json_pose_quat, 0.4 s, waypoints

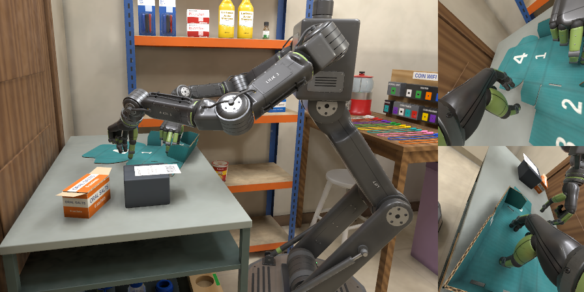R 519 -8 17, 9 0 -100, 2 100 1, 77, tips 14 2 124, 24 96 125, 6 92 125, -10 40 65, -22 40 59. L 636 168 52, 10 -9 -99, -70 71 -14, 42, tips 15 -18 124, 24 -75 125, 6 -75 126, -10 -40 66, -21 -39 60. Base. Camera 215 1235 372, 10 -96 -26, -99 -11 2
{"right": {"position": [0.519, -0.008, 0.017], "rotation": [0.045, 0.012, 0.999, 0.003], "gripper": 0.077, "thumb": [0.014, 0.002, 0.124], "index": [0.024, 0.096, 0.125], "middle": [0.006, 0.092, 0.125], "ring": [-0.010, 0.040, 0.065], "little": [-0.022, 0.040, 0.059]}, "left": {"position": [0.636, 0.168, 0.052], "rotation": [0.027, -0.378, 0.923, -0.062], "gripper": 0.042, "thumb": [0.015, -0.018, 0.124], "index": [0.024, -0.075, 0.125], "middle": [0.006, -0.075, 0.126], "ring": [-0.010, -0.040, 0.066], "little": [-0.021, -0.039, 0.060]}, "base": [0.000, 0.000, 0.000]}

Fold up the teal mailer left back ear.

{"right": {"position": [0.517, -0.014, -0.004], "rotation": [0.043, 0.014, 0.999, 0.000], "gripper": 0.076, "thumb": [0.015, 0.003, 0.125], "index": [0.023, 0.093, 0.126], "ring": [-0.010, 0.040, 0.064], "little": [-0.021, 0.040, 0.058]}, "left": {"position": [0.637, 0.162, 0.018], "rotation": [0.026, -0.381, 0.922, -0.062], "thumb": [0.015, -0.019, 0.125], "index": [0.023, -0.075, 0.125], "middle": [0.006, -0.074, 0.125], "little": [-0.021, -0.039, 0.059]}}
